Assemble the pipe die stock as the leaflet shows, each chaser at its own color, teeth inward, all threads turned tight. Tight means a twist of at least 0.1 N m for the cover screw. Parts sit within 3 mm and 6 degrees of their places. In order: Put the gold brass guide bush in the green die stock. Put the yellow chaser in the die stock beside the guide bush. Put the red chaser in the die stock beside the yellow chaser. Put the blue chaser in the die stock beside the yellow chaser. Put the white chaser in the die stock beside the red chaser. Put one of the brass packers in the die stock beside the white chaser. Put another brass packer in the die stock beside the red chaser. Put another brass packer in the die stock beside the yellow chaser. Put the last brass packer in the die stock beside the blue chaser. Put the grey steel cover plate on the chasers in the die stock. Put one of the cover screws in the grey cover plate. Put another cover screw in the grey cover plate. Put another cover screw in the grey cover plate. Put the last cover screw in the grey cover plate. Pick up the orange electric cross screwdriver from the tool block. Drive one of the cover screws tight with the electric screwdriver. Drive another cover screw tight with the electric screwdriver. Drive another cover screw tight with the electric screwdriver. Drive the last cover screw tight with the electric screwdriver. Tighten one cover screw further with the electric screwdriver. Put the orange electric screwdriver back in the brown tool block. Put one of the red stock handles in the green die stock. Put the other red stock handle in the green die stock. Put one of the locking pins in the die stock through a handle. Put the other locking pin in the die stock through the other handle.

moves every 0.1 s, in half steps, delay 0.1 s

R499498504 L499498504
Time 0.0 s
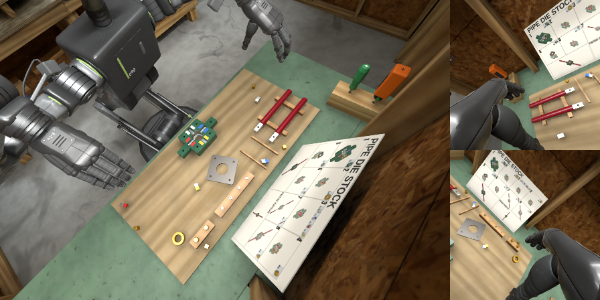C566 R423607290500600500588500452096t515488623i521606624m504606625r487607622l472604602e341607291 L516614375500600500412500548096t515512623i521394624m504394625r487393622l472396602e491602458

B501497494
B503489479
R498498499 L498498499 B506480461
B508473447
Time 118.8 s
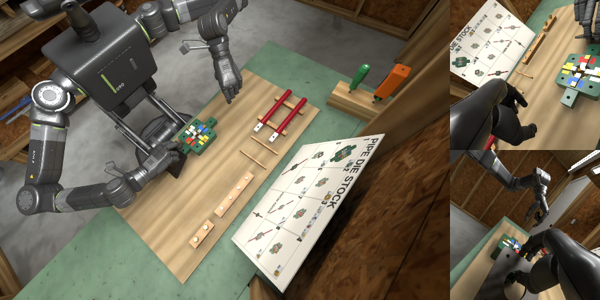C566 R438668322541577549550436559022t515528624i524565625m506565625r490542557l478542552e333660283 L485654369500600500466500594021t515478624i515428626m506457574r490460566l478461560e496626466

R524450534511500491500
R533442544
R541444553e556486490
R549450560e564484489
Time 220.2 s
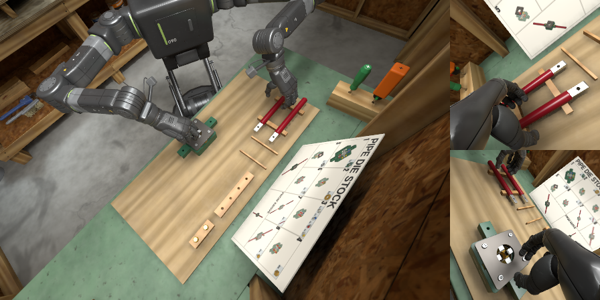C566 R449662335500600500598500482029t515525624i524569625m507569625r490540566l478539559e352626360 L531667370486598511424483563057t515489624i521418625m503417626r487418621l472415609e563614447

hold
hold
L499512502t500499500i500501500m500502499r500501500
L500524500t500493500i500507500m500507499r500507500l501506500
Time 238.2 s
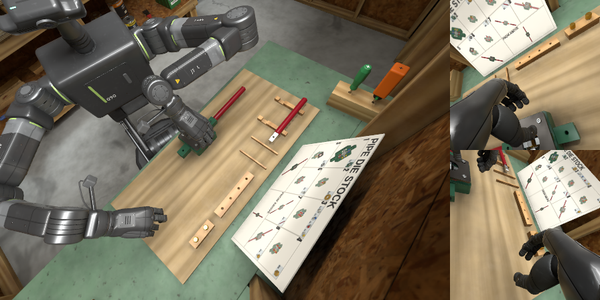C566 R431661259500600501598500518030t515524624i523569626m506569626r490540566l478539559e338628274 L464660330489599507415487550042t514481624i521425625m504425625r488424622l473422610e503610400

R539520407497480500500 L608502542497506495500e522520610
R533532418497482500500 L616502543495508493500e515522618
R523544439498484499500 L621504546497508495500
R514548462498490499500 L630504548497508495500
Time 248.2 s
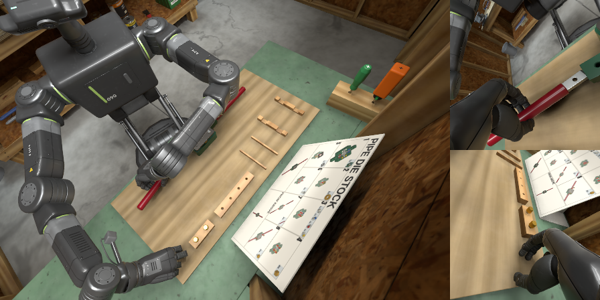C566 R440680238500600500594500534030t515524625i524569626m506569625r490540566l478539559e362634279 L426670296491595471591496458016t515469624i520438626m504438625r487438622l472441609e486629364

L504494501
Ri500501499 L507488498
L504488498504504498500
L493500502511514493500
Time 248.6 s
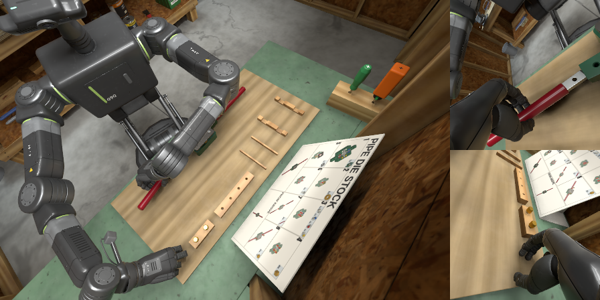C566 R440680238500600500594500534030t515524624i524569625m506569625r490540566l478539559e362634279 L427669295491596472590496457016t515469624i520438626m504438625r487438621l472441609e485628363

L479516506519522490500
Ri500500501 L470526511523526485500
L469530515524528484500
Rt500498500m500501500 L470532519524530484500
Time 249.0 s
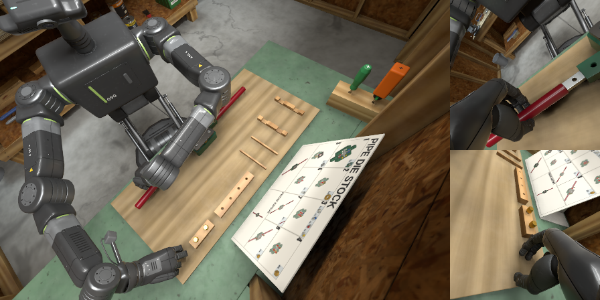C566 R440680238500600500594500534030t515524624i524570625m506569625r490540566l478539559e362634279 L423674297496599487582496443016t515468624i520438626m504438625r487438621l472441609e476628355

Ri500499500 L477528520520526486500
L487516518e473498479
L498504512504504495500
L502498507
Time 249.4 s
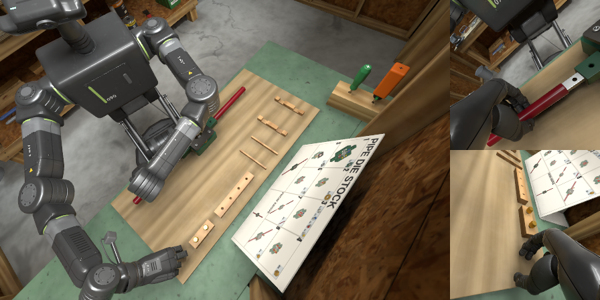C566 R440680238500600500594500534031t515524624i524570625m506570625r490540566l478539559e362634279 L420678301501600496574496433016t515468624i520438626m504437625r487438622l472441609e470628351

hold
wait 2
Rt500499501
L503496505
L510496513
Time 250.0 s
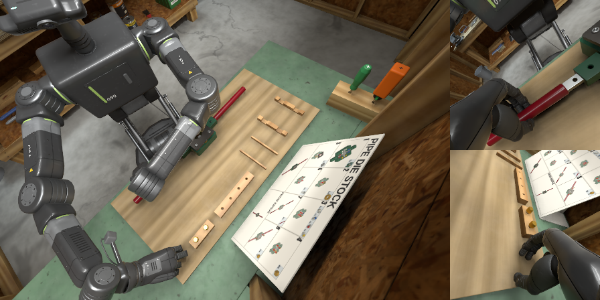C566 R440680238500600500594500534030t515525625i524569625m506570625r490540566l478539559e362634279 L420678301502600496575496433016t515469624i520438626m504437625r487438622l472441609e470628351

Rm500499500 L514498520t499482494i500513496r501504499
L519498524
Rt500498500 L519496524
L517496520
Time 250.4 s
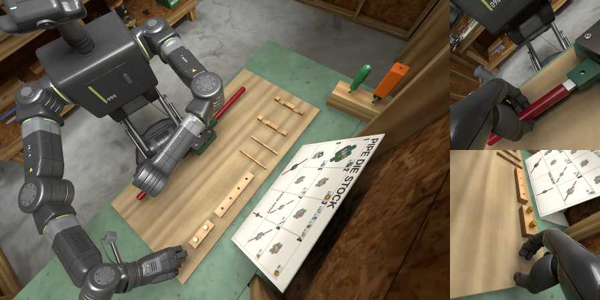C566 R440680238500600500594500534029t515525625i524569625m506569625r490540566l478539559e362634279 L423679305502600496575496434016t515469624i521438626m504438625r488438622l472441609e475629354

Rt500498500 L513496516
Rt500498500 L508496512
L505496510
Ri500501500
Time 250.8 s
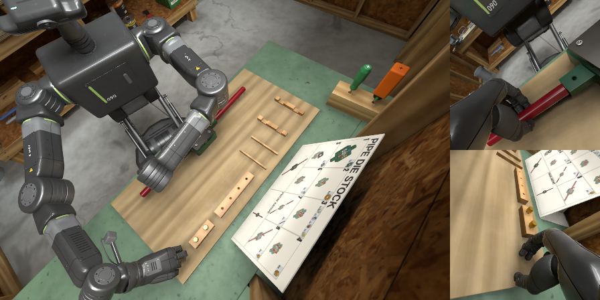C566 R440680238500600500594500534029t515525624i524569625m506569625r490540566l478539559e362634279 L425679307501600496575496434016t514469624i521438626m504438625r488438622l472441609e477629356

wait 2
R497502503 Lt500488497i500507498m501502500r500502499
R497500503m500501500 L505494504t500498500i500501500m500501500r500501500
R497498503 L505492504t500501500i500499500m500499500r500499500l500499500
R497496503t500497501 L503488503t500501500i500499500m500498500r500498500l500498500
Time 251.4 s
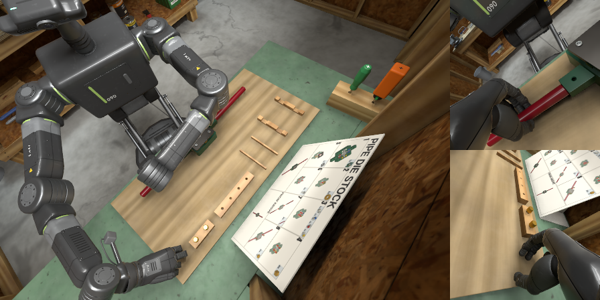C566 R440680238500600500594500534030t515525624i524569625m506569625r490540566l478539559e362634279 L425678307501600496575496434019t514471625i521437626m504437625r487438622l472441609e477629356

R499494504 L500472503t500501499i500498499m500497499r500497500l500497500
R499490504 L503456505500494500500t500502500i500498500m500497500r500497500l500497500e506474505
R500476503t500501500e506482502 L523434519500476500500t501507500i500492500m500493500r500492500l500491500e532464530
R500460503500504500500 L550426537500456500500t501507500i500492500r500492500l499487500e565462563
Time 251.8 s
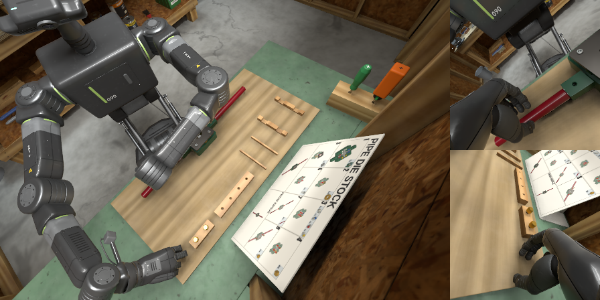C566 R440679238500600500594500534033t515522625i524570625m506570625r490540566l478539559e361633279 L427671308502600496578496438026t514473624i521434626m504433625r487433622l472436609e480625358

R508438509500524497500t500502499 L583440560502440501500m500495500l500489500e592474602
R522428521500548497500 L605468577502432501500e601490631
R541434538500568494500m500499500 L615488584502430504500e597504651
R562448553500576494500 L613496583500432503500e579506657
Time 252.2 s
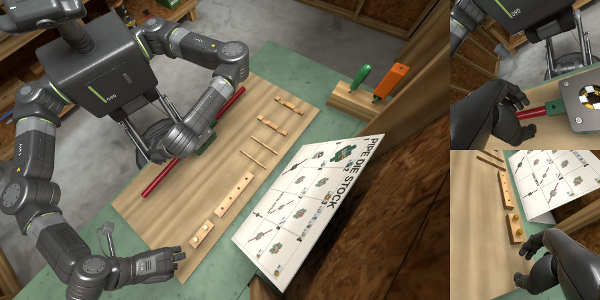C566 R444666241501600499600499508031t515524624i524570625m506570625r490540566l478539559e354627276 L445663321502600498597497476036t514478624i521428626m504428625r487427622l472425609e498621381

R576472565501580493500 L614498582502434501500e561506660
R580484566500578494500 L614498582502434501500e541502656
R576496562498572493500 L617498584503432503500
R567498554498564493500 L619498586502430501500
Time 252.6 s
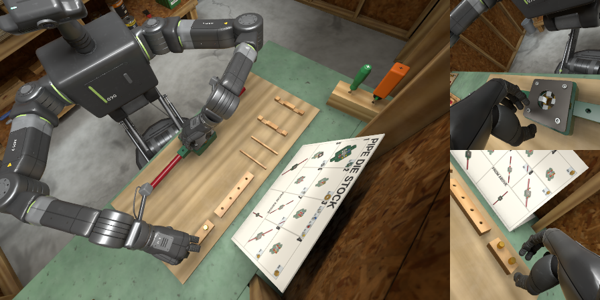C566 R459663253504600497591495459030t515524624i524570625m506569625r490540566l478539559e357620277 L467663336501600499598499520036t514479624i521428626m504428625r487427622l472425609e507622413

R552502541498550493500 L617500584502430501500
R535504530498538496500 L613506583502432501500
R517502514498522499500 L598520570502438501500
L580536557500446500500
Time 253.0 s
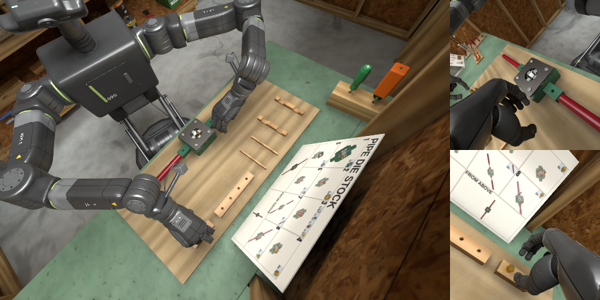C566 R467664259506600495577492437030t515524624i524570625m506569625r490540566l478539559e365617281 L489665352500600500579500561036t514479624i521428626m504428625r487427622l472425609e505625440

L548546536500460500500
L523546517500474500500
L503530505500488500500
L499512502
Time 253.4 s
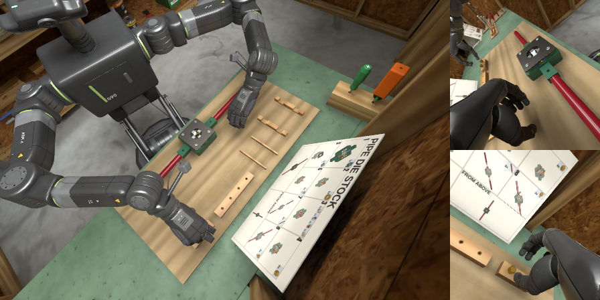C566 R467664259506600495576492436030t515524624i524570625m506569625r490540566l478539559e366617281 L496673357499600500565500576036t514479624i521428626m504428625r487427622l472425609e502627449

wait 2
L497498500
hold
L496500499
L494498498
hold
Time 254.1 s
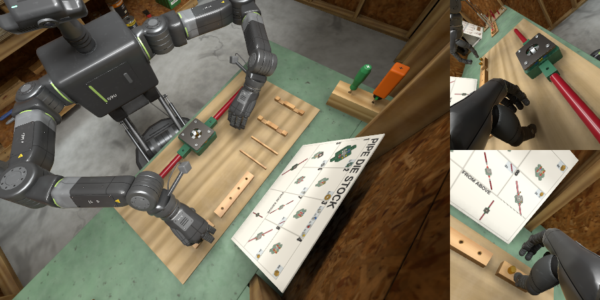C566 R467664259506600495577492436030t515524624i524570625m506569625r490540566l478539559e366617281 L496674357500600500565500576036t514479624i521428626m504428625r487427622l472425609e502627449

hold
hold
R496520502t500503500i500496500m500496500
R496540502501500498500t500504500i500495500m500495500
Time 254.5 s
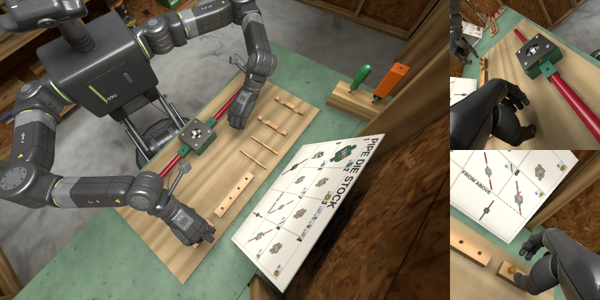C566 R467665259506600495576492436029t515524624i524569625m506568625r490540566l478539559e366618281 L495674357500600500565500576036t514479624i521428626m504428625r487427622l472425609e502627449

R496552502i500495500m500495500
R497542500t500504500i500496500m500497500
R496524502
R496508502m500498500
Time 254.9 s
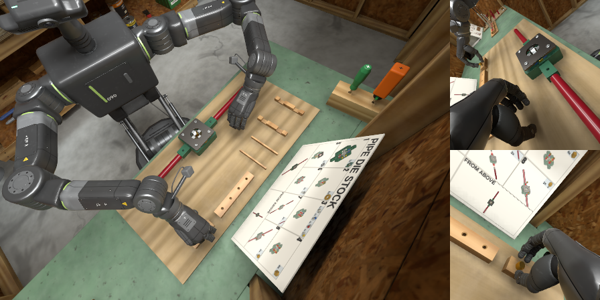C566 R467674259506600495576492436019t515529624i524563625m506563625r490540566l478539559e365623280 L495674357500600500565500576036t514479624i521428626m504428625r487427622l472425609e502627449

Rm500499500
Rt500501500i500499500m500499500
Rt500505499i499497499m500498499r500500498l501500498
Rt500504500i500495500m500495500r500500501l501500500
Rr500500501
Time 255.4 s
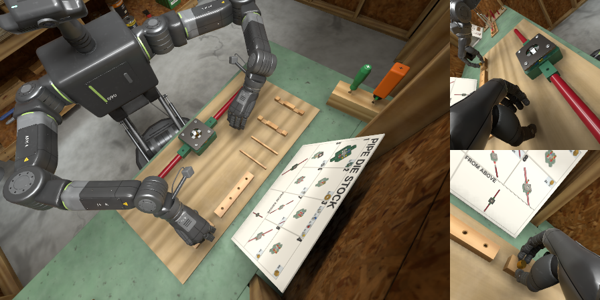C566 R467674259506600495576492436014t515532624i523561625m506561625r490540565l479539558e365623280 L495674357500600500565500576036t514479624i521428626m504428625r487427622l472425609e502627449

Rt500497501i500497501m500496501
Ri500495500m500501500
Ri500494500
Rt500504499i500498499m500497499
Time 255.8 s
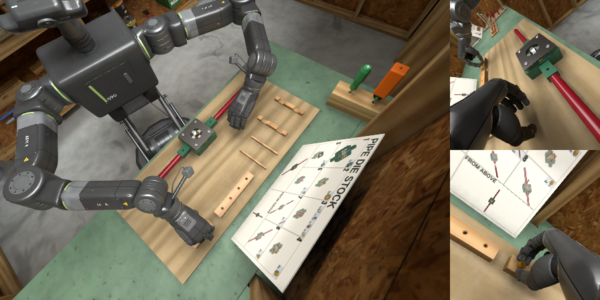C566 R467674259506600495576492436012t515530625i524557626m506558625r490540566l479539559e365623280 L495674357500600500565500576036t514479624i521428626m504428625r487427622l472425609e502627449

Rt501510497i499497498m500494498r500500498l500500499
Rr500500497l500500497 L497498500
Rt501510497i499496498
Rt500510497i499495498m499494497r500500497l501500497
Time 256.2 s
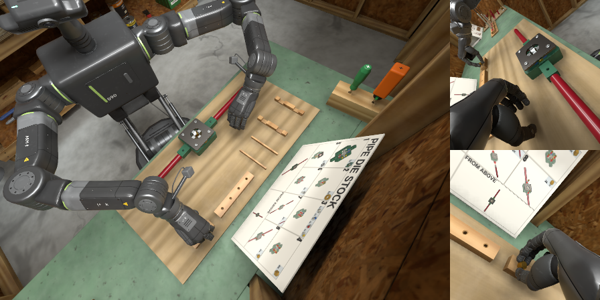C566 R467674259506600495576492436008t515533624i524555625m507557625r490540564l479539557e365623280 L495674357500600500565500576036t514479624i521428626m504428625r487427622l472425609e502627449

Rt500511497m499493497r500500497
Rl500500498
Rr500500497l500500498
R497494500t501512496m500493497l500500498 L497500500
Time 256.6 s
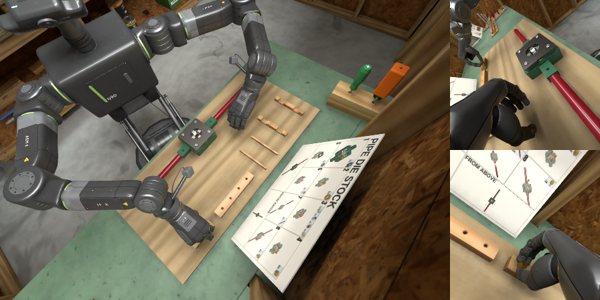C566 R467674259506600495576492436008t515533624i524555625m506557625r491540561l479539555e365623280 L495674357500600500565500576036t514479624i521428626m504428625r487427622l472425609e502627449

R497480500i499495498r499500497l500501498 L497514500
R497460503t501513496m500492497l500501498e503476503 L499530502
R497438519r500501498e502462504 L499536502
R499426544l500501499 L499532502
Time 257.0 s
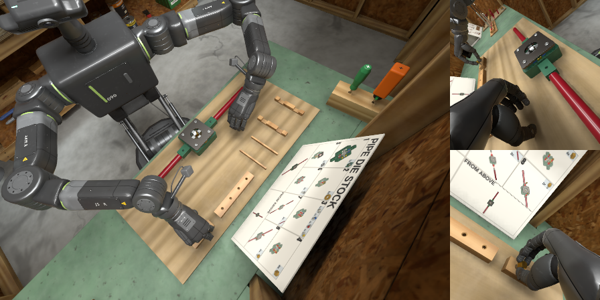C566 R466669260506600495576492436007t515534624i524555625m507557625r490540558l479540552e365619280 L495678357499600500565500576036t514479624i521428626m504428625r487427622l472425609e502628449

R500438584t501513496m499491496l500501499 L497518500
R498460619t501514496r499501499
R500482639i498494498e524472515
R502492643t501515495m499490495r499501499e533474520 Lt501500500
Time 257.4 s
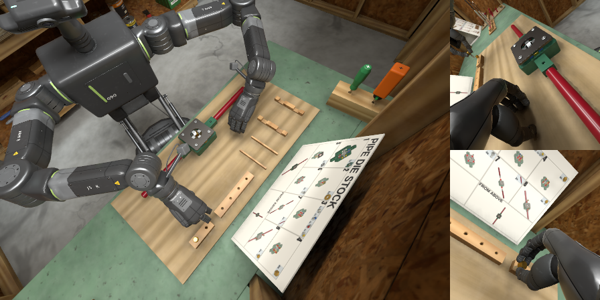C566 R466659277506600495577492436007t515534624i524555625m506557626r490541557l478541551e366612282 L495680357500600500565500576036t514479624i521428625m504428625r487427622l472425609e502629449

R502498646r500502499e542476525
R499498646e551480530 Le499494502
R499498646e555480537 Lt501499501
R499496646
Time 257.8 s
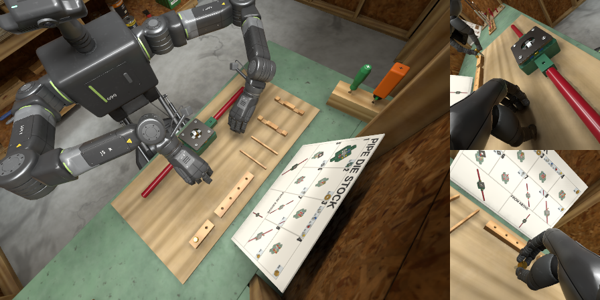C566 R467659305506600495576492436007t515534624i523555625m506557625r490543556l478541551e375608288 L495680357500600500565501576036t515479624i521428625m504428625r487427622l472425609e502628449

R499498646
R500498645
R500500645e575488569
R500502639e574484579 Lt501500500
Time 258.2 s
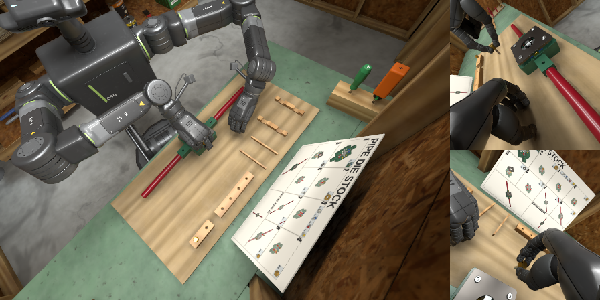C566 R467659333506600495576492436007t515534624i523555625m506557625r490543556l478541551e388606298 L496680357500600500565500576036t515479625i521428625m504428625r487427622l472425609e502628448

R498510622
R498520601
R499532562
R498536530e524530521
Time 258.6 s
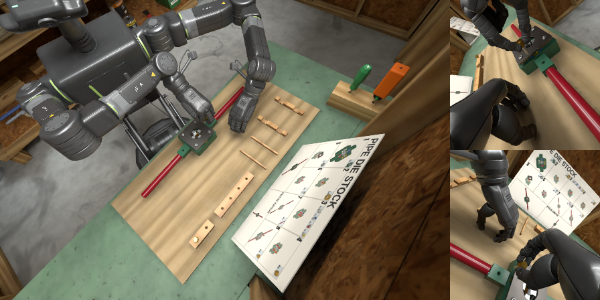C566 R467662355506600495576492436007t515534624i523555625m506557625r490543556l478541551e399606310 L496680357500600500565500576036t515479624i521428625m504428625r487427622l472425609e503628448

R498526506e512528505
Re506516502
hold
Rt500515495m500490495 Lt502500500
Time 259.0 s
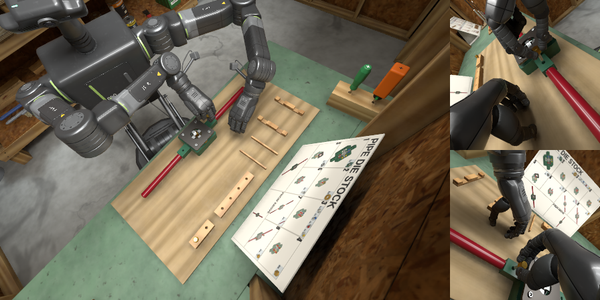C566 R467667357506600495576492436007t515534624i523555625m506557625r490543556l478541551e400609311 L495680357500600500565500576036t515479624i521428625m504428625r487427622l472425609e502628448

hold
L497506503500498500500
R498498499
R498498499
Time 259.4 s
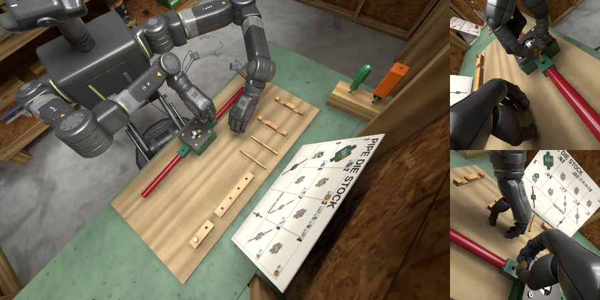C566 R467666357506600495576492436007t515534624i523555625m506557625r490543556l478541551e400609310 L496680357500600500564500577036t515479624i521428625m504428625r487427622l472425609e502628449

R498498499
R498498499
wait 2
R499500502499500502500
R502502501498500506500
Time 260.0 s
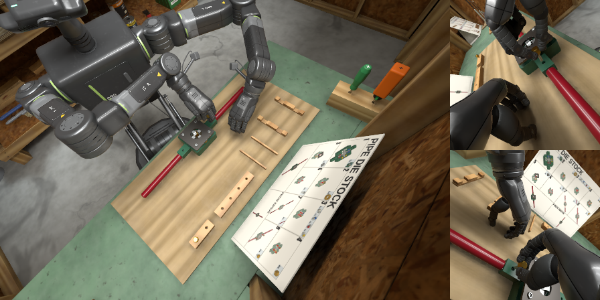C566 R467667357506600495576493436007t515534624i523555625m506557625r490543556l478541551e400609310 L496680357500600500564500577036t515479624i521428625m504428625r487427622l472425609e502628449

R503504503497500510500
R503504503497500510500
R502506501
R499506502500500503500t499515495i499495498m499489494 Lt503500501
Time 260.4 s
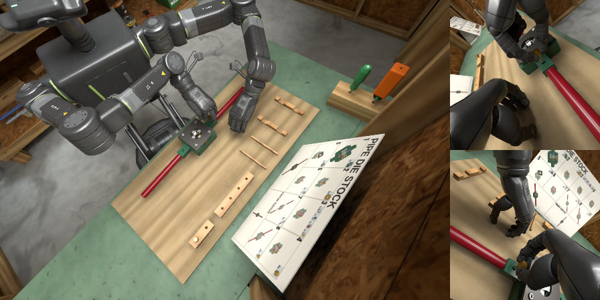C566 R468668357500600493577496436007t515534624i523555625m506557625r490543556l478541551e402610313 L496680357500600500564500577036t515479624i521428625m504428625r487427622l472425609e502628449

R497506500 Li499500500
R497508500
R497510500e504520498
R497512500e506524500
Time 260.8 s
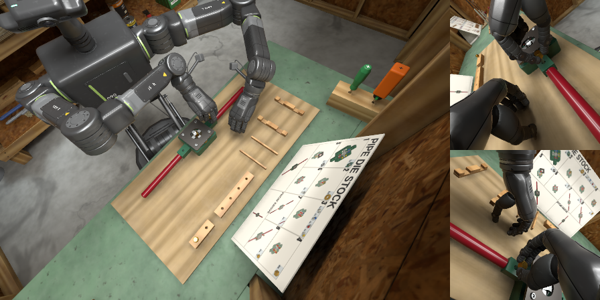C566 R468670357499600494577496436007t514534624i523554625m505557625r490543556l478541551e402611313 L496680357500600500564500577036t515478625i520427625m504428625r487427622l472425609e502628449

R497512500e504524498
R498510499e504518501 Lt503501500
R497510500e504518501 Li501500500
hold
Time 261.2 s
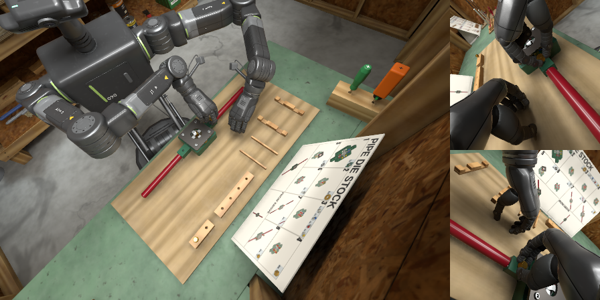C566 R468672357499600494577497436007t514534624i523554625m505557625r490543556l478541551e402616312 L496680357500600500564500577036t515478625i520428625m504428625r487427622l472425609e502628449

hold
hold
R497496500t500510497i499497499m500492496
R497494500t500503499i500499500m500498499 Lt502501500
